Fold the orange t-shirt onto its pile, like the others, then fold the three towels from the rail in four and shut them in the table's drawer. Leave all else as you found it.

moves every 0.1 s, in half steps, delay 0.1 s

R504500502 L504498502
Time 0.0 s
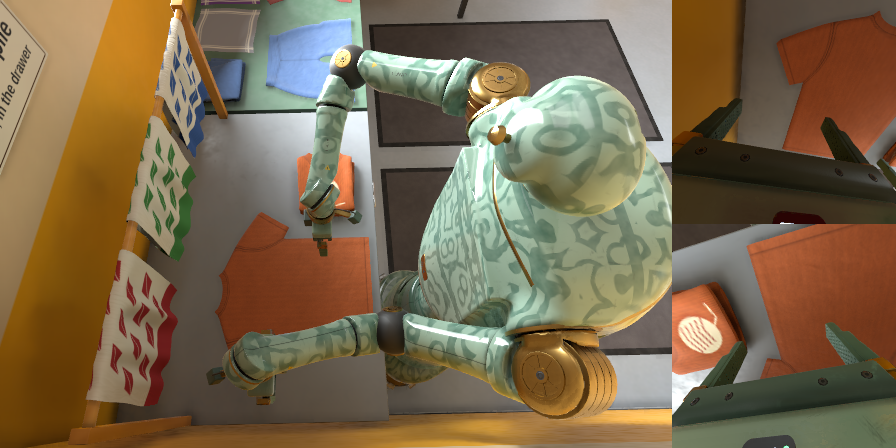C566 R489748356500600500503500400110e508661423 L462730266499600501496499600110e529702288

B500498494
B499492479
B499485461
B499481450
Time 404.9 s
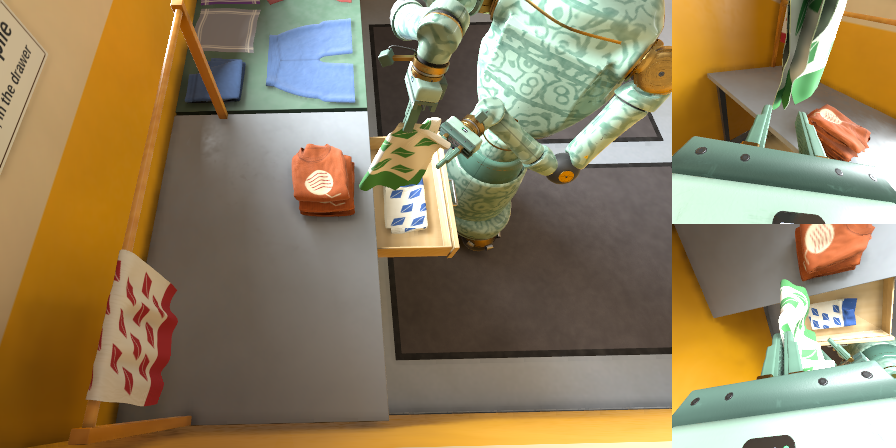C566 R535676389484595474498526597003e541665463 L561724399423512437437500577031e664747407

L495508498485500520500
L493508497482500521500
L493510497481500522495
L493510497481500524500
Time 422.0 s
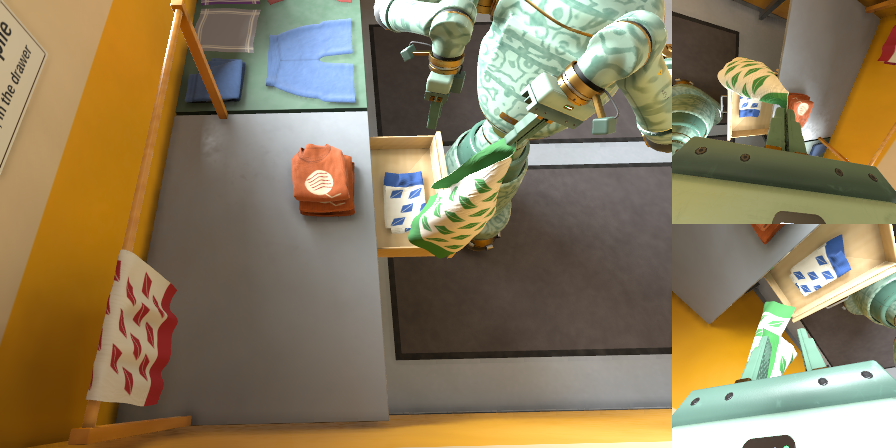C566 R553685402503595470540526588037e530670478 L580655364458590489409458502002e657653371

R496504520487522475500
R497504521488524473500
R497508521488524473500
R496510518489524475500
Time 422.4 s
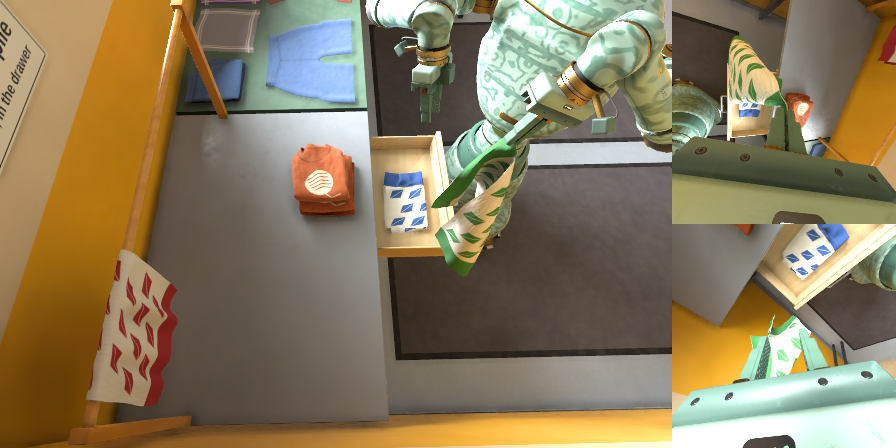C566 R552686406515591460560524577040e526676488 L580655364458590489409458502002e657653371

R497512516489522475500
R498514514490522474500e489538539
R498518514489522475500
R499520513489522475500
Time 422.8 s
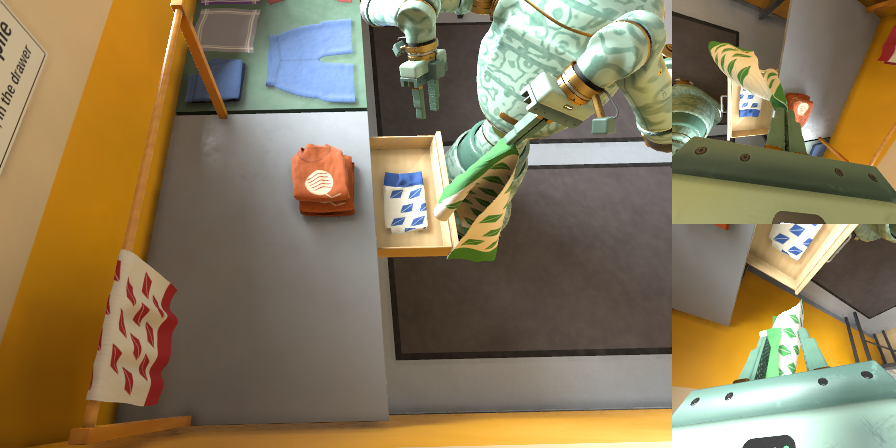C566 R551688409524583449576517563040e523684497 L580655364458590489409458502002e657653371

R498522510490520478500
R499524508492518479500
R500524504491518481500
R500524504492516483500
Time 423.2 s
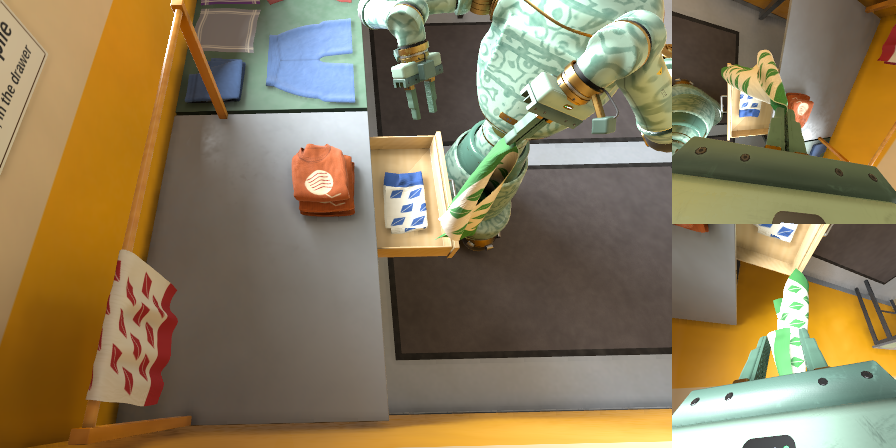C566 R551693411528574439586508550040e523692506 L580655364458590489409458502002e657653371

R500524504493514486500
R501522503493512486500
R502516501495508491500
R500508500
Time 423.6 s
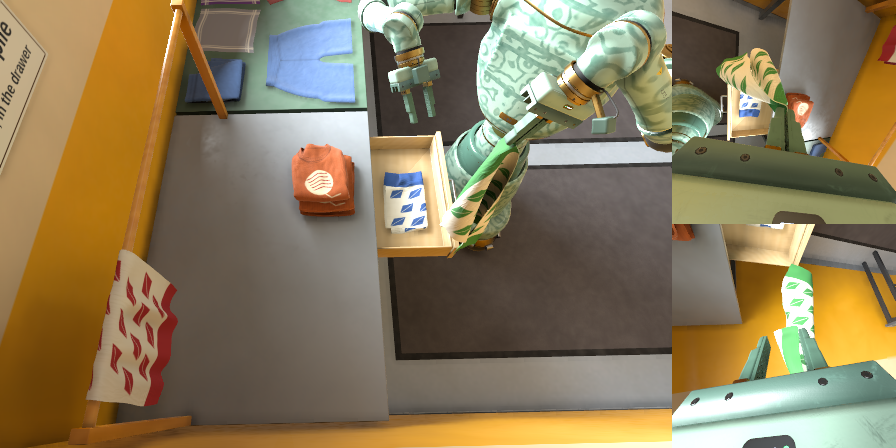C566 R551697412529568433591501540040e524697511 L580655364458590489409458502002e657653371

hold
hold
hold
hold
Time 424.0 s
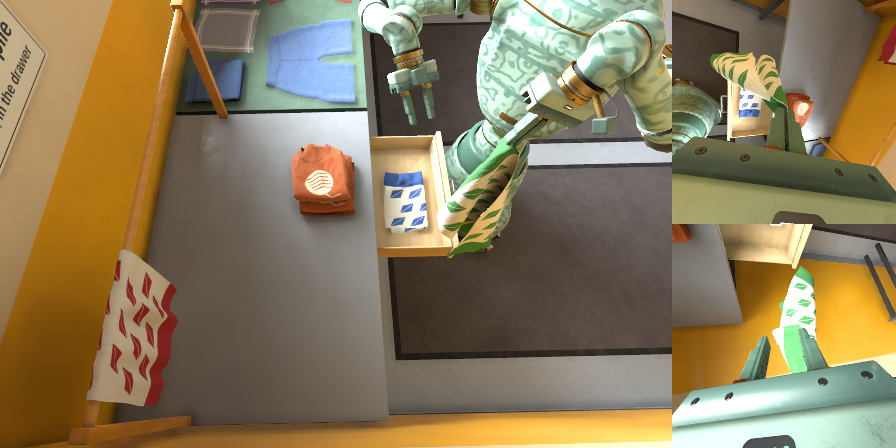C566 R551698412529568432592501540040e524697511 L580655364458590489409458502002e657653371

hold
hold
hold
hold
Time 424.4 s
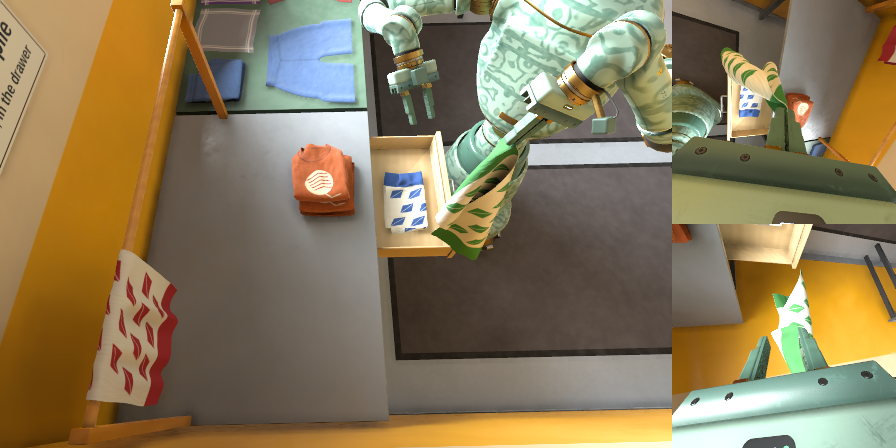C566 R551698412529568432592501540040e524697511 L580655364458590489409458502002e657653371

hold
hold
hold
hold
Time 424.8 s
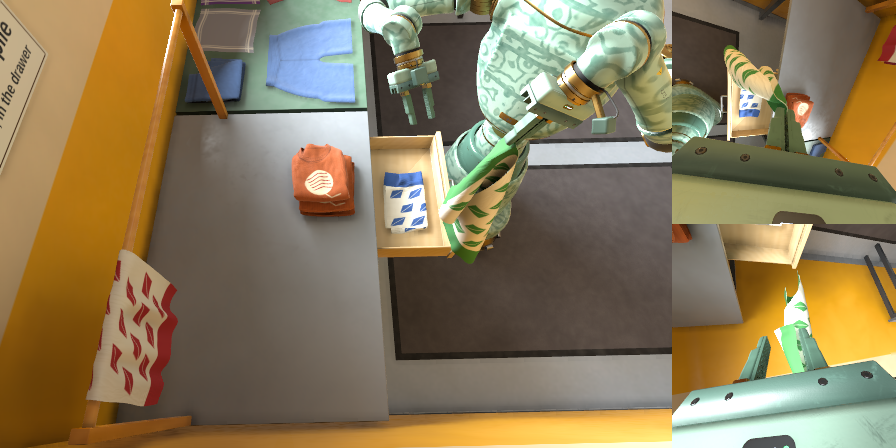C566 R551698412529568432592501540040e524697511 L580655364458590489409458502002e657653371

hold
hold
hold
hold
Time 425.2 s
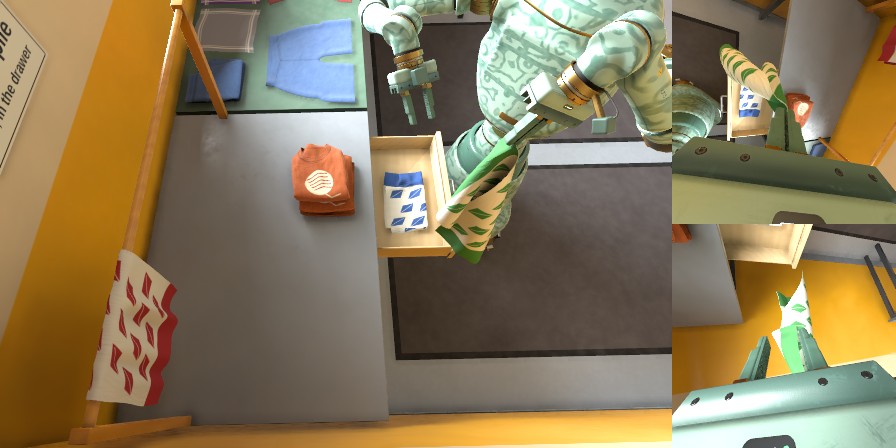C566 R551698412529568432592501540040e524697511 L580655364458590489409458502002e657653371

hold
hold
hold
hold
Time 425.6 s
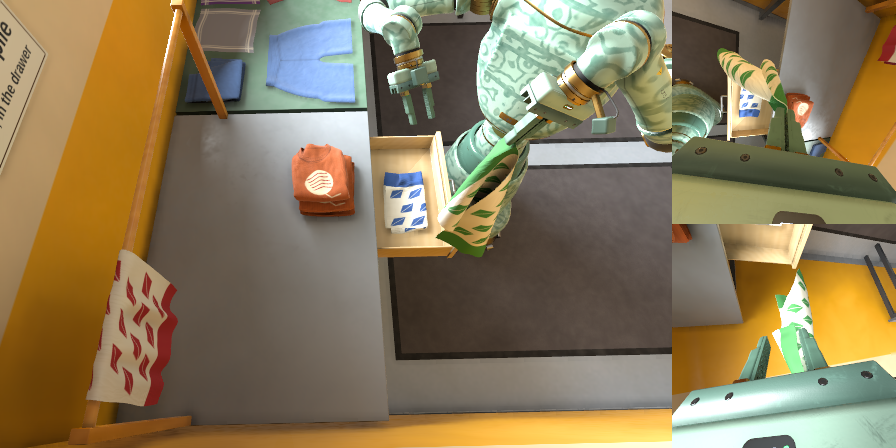C566 R551698412529568432592501540040e524697511 L580655364458590489409458502002e657653371

hold
hold
hold
hold
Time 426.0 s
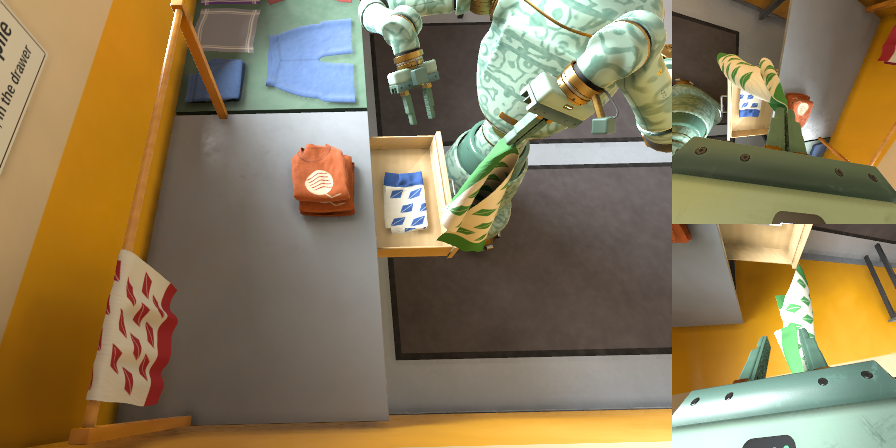C566 R551698412529568432592501540040e524697511 L580655364458590489409458502002e657653371

hold
hold
hold
hold
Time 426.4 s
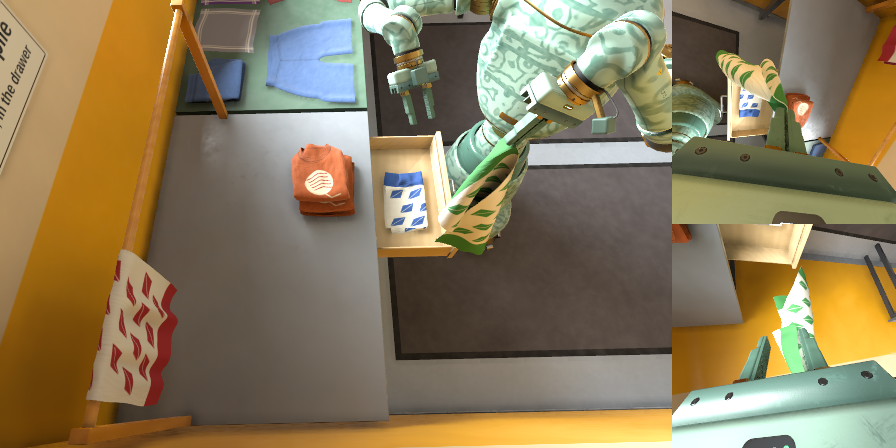C566 R551698412529568432592501540040e524697511 L580655364458590489409458502002e657653371

hold
hold
hold
hold
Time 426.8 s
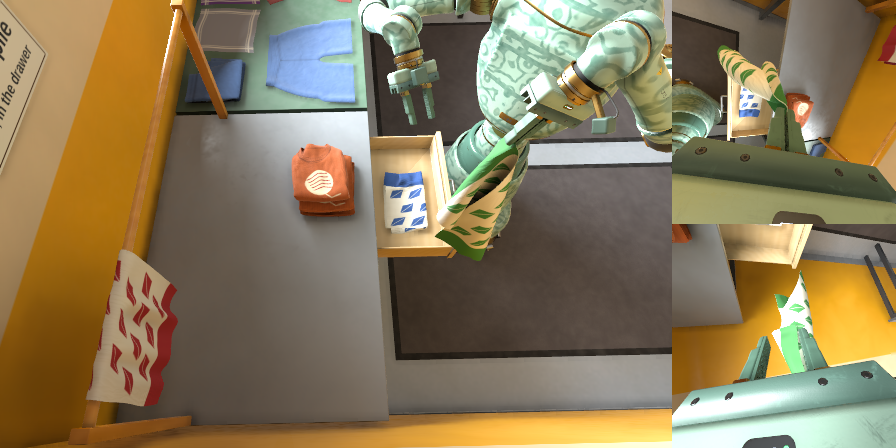C566 R551698412529568432592501540040e524697511 L580655364458590489409458502002e657653371

hold
hold
hold
hold
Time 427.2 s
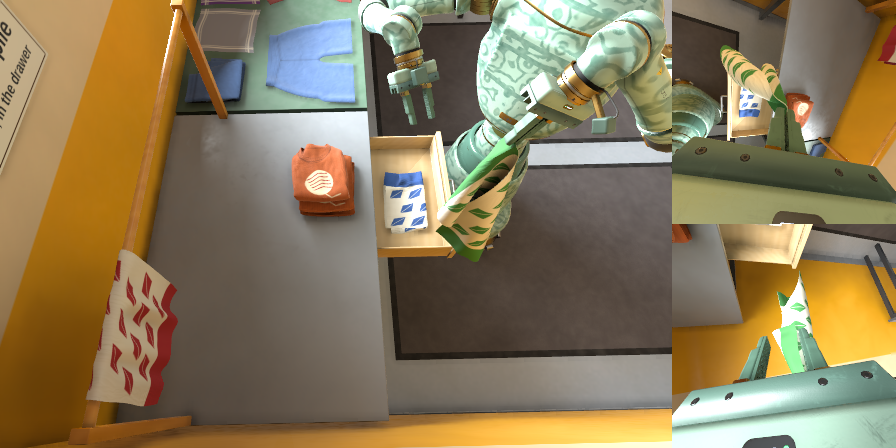C566 R551698412529568432592501540040e524697511 L580655364458590489409458502002e657653371

hold
hold
hold
hold
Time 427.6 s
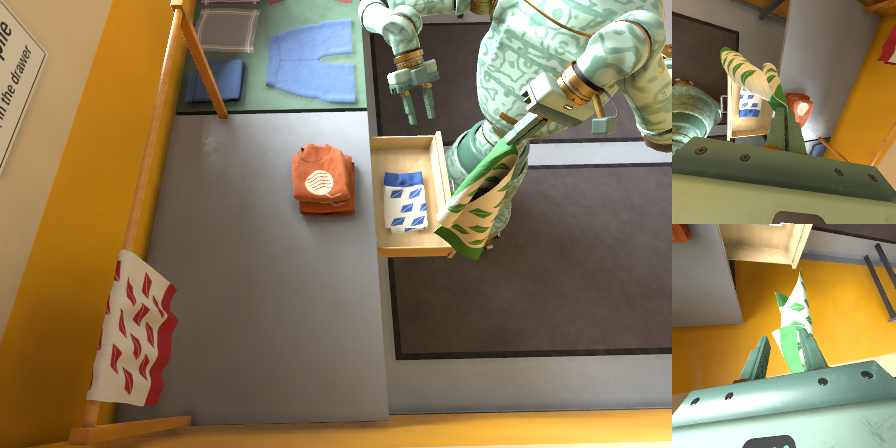C566 R551698412529568432592501540040e524697511 L580655364458590489409458502002e657653371

hold
hold
hold
hold
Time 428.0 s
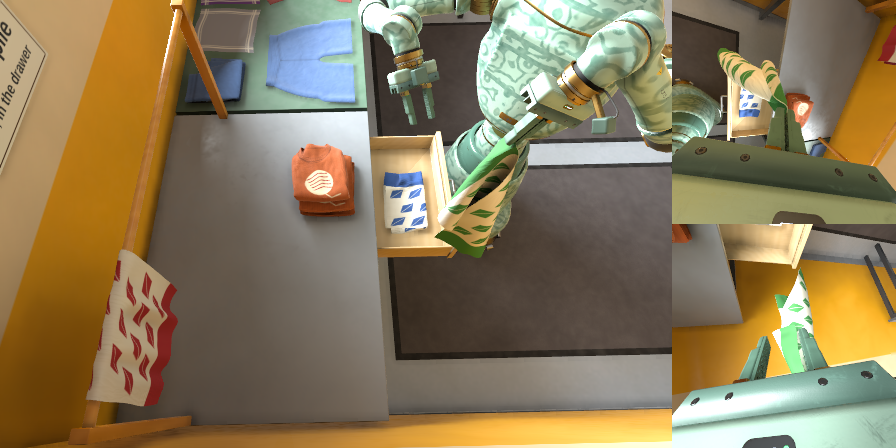C566 R551698412529568432592501540040e524697511 L580655364458590489409458502002e657653371

hold
hold
hold
hold
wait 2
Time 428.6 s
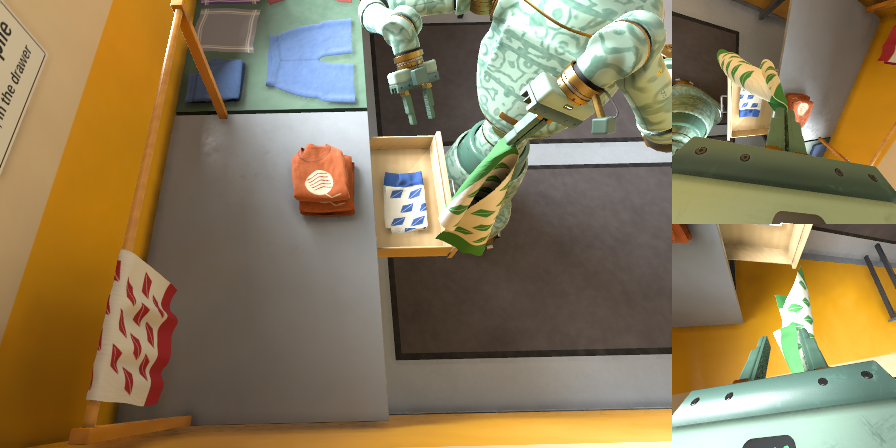C566 R551698412529568432592501540040e524697511 L580655364458590489409458502002e657653371

hold
hold
hold
hold
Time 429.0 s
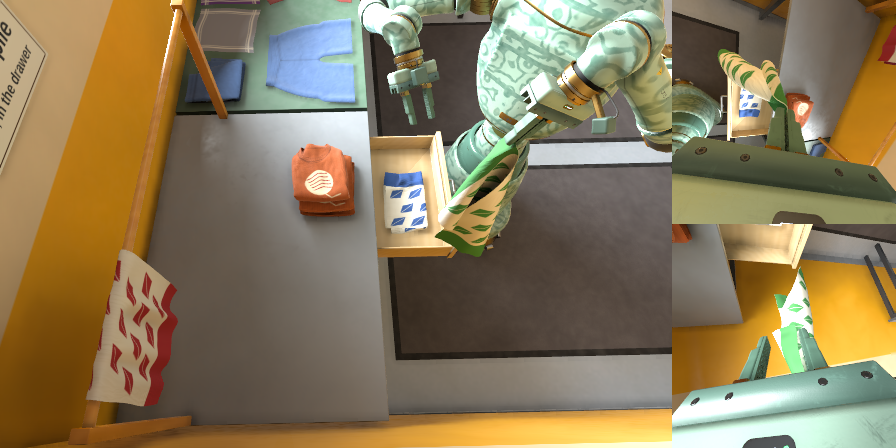C566 R551698412529568432592501540040e524697511 L580655364458590489409458502002e657653371

hold
hold
hold
hold
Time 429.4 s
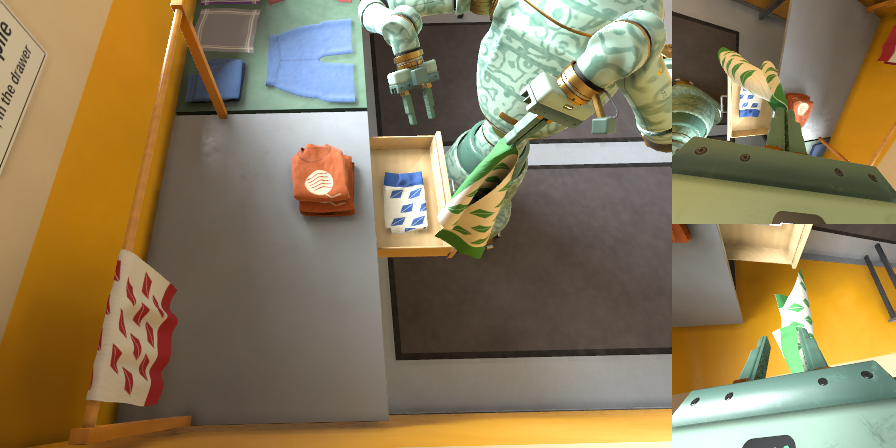C566 R551698412529568432592501540040e524697511 L580655364458590489409458502002e657653371

hold
hold
hold
R508506497498506499500
R517510492496512498500
